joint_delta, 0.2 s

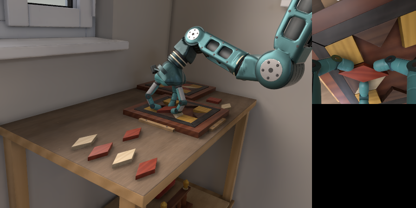R joints -14 7 99 32 -81 128, 434 146 18, 0 0 -100, -37 -93 0, 41, tips 0 -29 136, 24 14 136, -25 15 136. Torso joints 732. Base. Camera -275 598 308, 83 -47 -30, -47 -88 8

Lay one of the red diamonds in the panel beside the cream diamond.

R500500500500500500505t500497501i502501500m498501500 B500500500
